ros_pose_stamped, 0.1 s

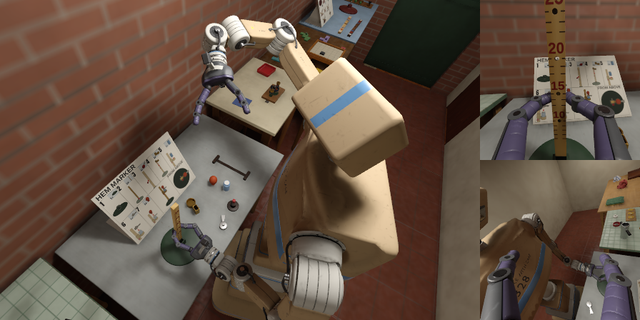R 325 -54 663, -35 85 -38, 89 17 -42, 126, tips 0 -74 146, 0 74 147. L 419 114 190, 93 -35 6, -35 -94 1, 14, tips 0 14 145, 0 -17 146. Base. Camera 203 425 1121, 6 -60 -79, -96 -24 11
right_pose: {position: {x: 0.3247, y: -0.0540, z: 0.6634}, orientation: {x: -0.614, y: -0.562, z: -0.193, w: 0.520}}
right_gripper: {position: 0.1261}
right_thumb: {thumb_x: 0.0000, thumb_y: -0.0744, thumb_z: 0.1461}
right_index: {index_x: 0.0000, index_y: 0.0736, index_z: 0.1467}
left_pose: {position: {x: 0.4185, y: 0.1144, z: 0.1899}, orientation: {x: 0.674, y: -0.120, z: 0.716, w: 0.135}}
left_gripper: {position: 0.0144}
left_thumb: {thumb_x: 0.0000, thumb_y: 0.0140, thumb_z: 0.1448}
left_index: {index_x: 0.0000, index_y: -0.0171, index_z: 0.1460}
base: {forward: 0.0000, left: 0.0000, turn_left: 0.000}

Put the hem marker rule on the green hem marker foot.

right_pose: {position: {x: 0.3245, y: -0.0541, z: 0.6635}, orientation: {x: -0.614, y: -0.562, z: -0.192, w: 0.520}}
left_pose: {position: {x: 0.4186, y: 0.1139, z: 0.1853}, orientation: {x: 0.688, y: -0.120, z: 0.704, w: 0.128}}
left_gripper: {position: 0.0005}
left_thumb: {thumb_x: 0.0000, thumb_y: -0.0190, thumb_z: 0.1248}
left_index: {index_x: 0.0000, index_y: 0.0340, index_z: 0.1050}
base: {forward: 0.0001, left: 0.0001, turn_left: 0.000}
